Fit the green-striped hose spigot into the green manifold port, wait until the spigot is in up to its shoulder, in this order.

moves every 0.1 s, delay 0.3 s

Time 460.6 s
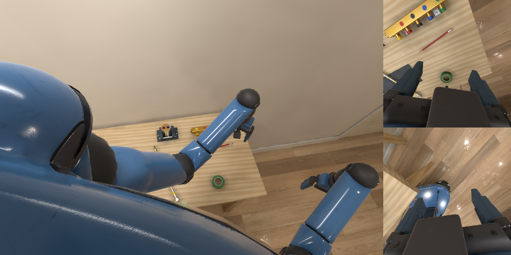C559 R628693283500600500585500447094e570650230 L553678346500600500585500447094e494643298 E533559

hold
hold
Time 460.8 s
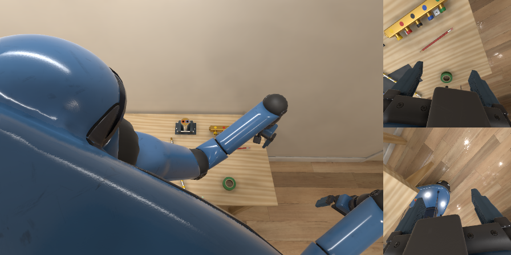C560 R633693268500600500578500437094e569650222 L566678339500600500578500437094e502643298 E539560

hold
hold
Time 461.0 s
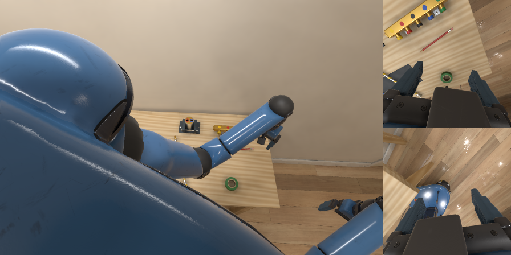C560 R634693263500600500575500434094e569650219 L570678337500600500575500434094e504643298 E542560

L494500504502501497460
L486501510504503494460
L473503516504506495460
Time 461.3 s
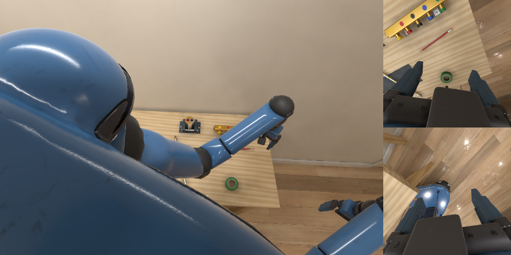C560 R634693263500600500575500434094e569650219 L571678336500600500575500434094e505643298 E542560

L461503522503508497500
L455504525503509499500
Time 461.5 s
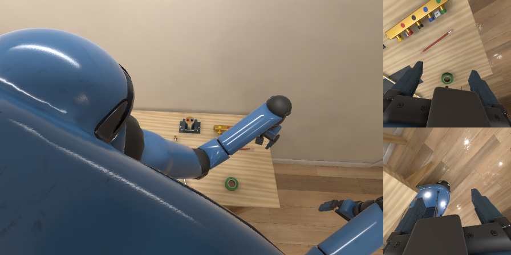C560 R634693262500600500575500434094e569650219 L569678338503600502574499433094e503643298 E542560

L453505526502510501460
L453505526502510502474
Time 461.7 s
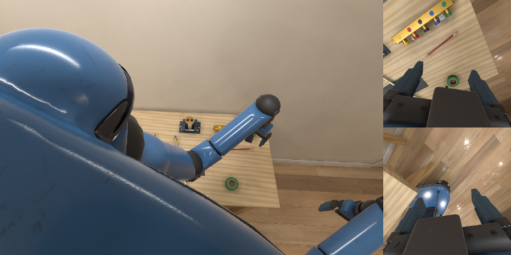C560 R634693263500600500575500434094e569650219 L562679342507600504570498429086e497646297 E542560

L453505526502510503500
L452505524502510503500
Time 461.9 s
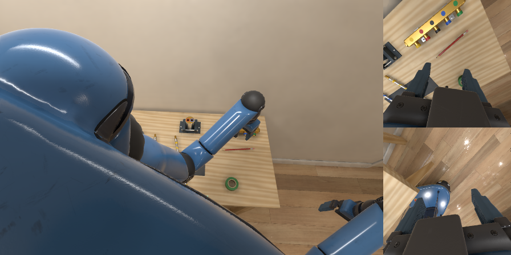C560 R634693263500600500575500434094e569650219 L552680347508600506565499424057e491648296 E542560

L451504523501510503500
L450505522501510503500
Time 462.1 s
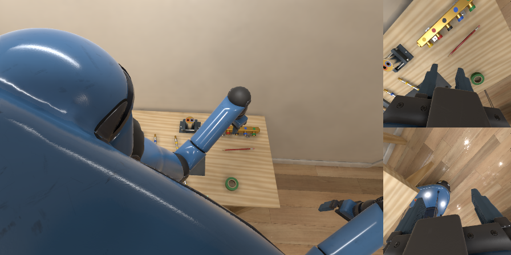C560 R634693262500600500575500434094e569650219 L541681353507600507559501419038e486649295 E542560

L450505521501511503500
L449505519500511503500
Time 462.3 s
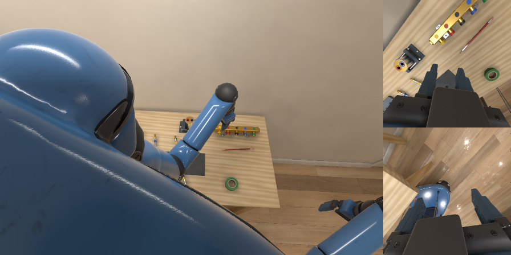C560 R634693262500600500575500434094e569650219 L531682358506600507552503415038e482650294 E542560

L449505518499511503500
L449505517498511503500
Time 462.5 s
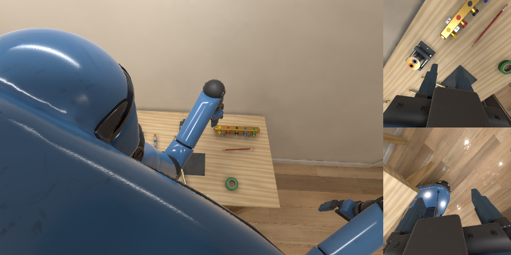C560 R634693263500600500575500434094e569650219 L520683363505600507545504411038e479651294 E542560

L448506516498511503500
L448506515499511503500
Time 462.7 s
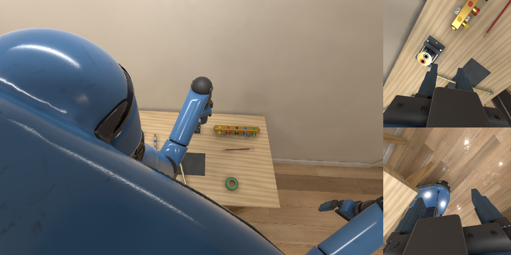C560 R634693262500600500575500434094e569650219 L508684367504600506537505407038e476651294 E542560

L447505514499511503500
L447505512498511502500
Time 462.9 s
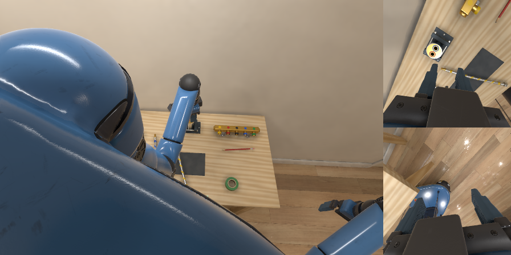C560 R634693263500600500575500434094e569650219 L497685371502600504529503404038e474651295 E542560

L447505511498511501500
L447505511498512501500
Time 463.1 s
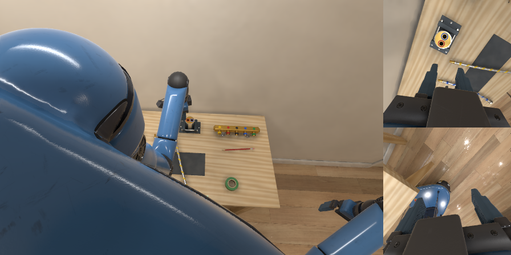C560 R634693262500600500575500434094e569650219 L485687374501600503521503402038e472651296 E542560

L447505510499512501500
L447505510500512501500
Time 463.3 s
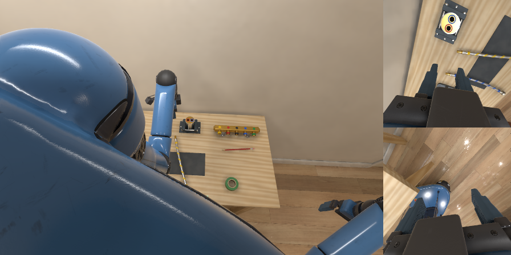C560 R634693263500600500575500434094e569650219 L477688376501600502514502401038e470650298 E542560

L447506509500512501500
L447505510500511501500
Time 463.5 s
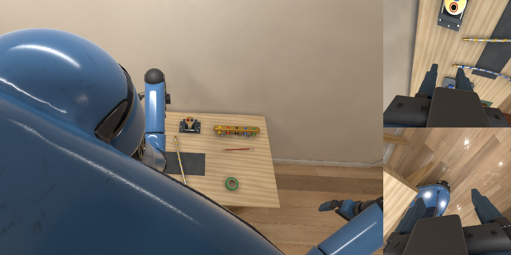C560 R634693263500600500575500434094e569650219 L462689378501600500503500400038e468650300 E542560

L447505510500511501500
L447505510500512501500
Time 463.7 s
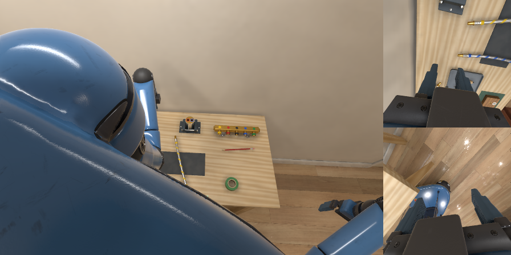C560 R634693262500600500575500434094e569650219 L450690380501600500494500400038e465649303 E542560

L447506509500512501500
L446505510500512500500
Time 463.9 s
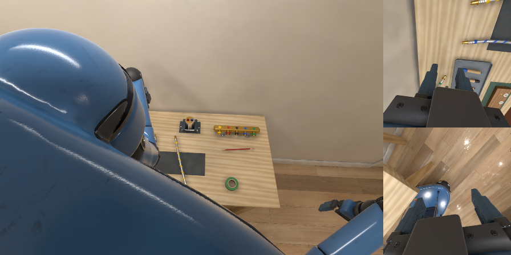C560 R634693263500600500575500434094e569650219 L439692382500600500485500401038e461648306 E542560

L448505510500511500500
L453504509501510501500
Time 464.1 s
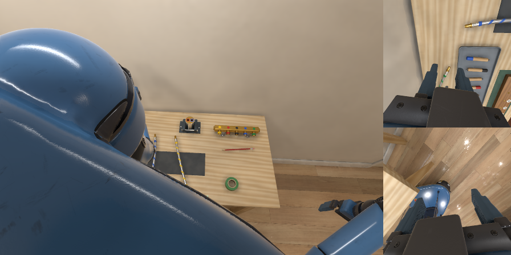C560 R634693263500600500575500434094e569650219 L430693384500600500478500402038e457646310 E542560

L460504507501509501500
L471502505500506501500
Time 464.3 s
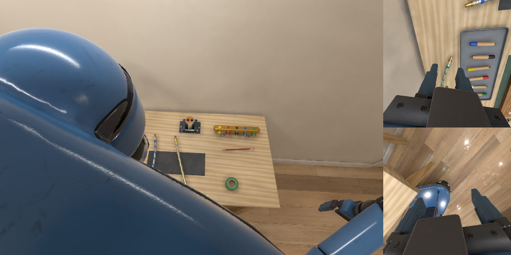C560 R634693262500600500575500434094e569650219 L415694386501600499467500405038e451643314 E542560

L483500503500504501500
L493500502
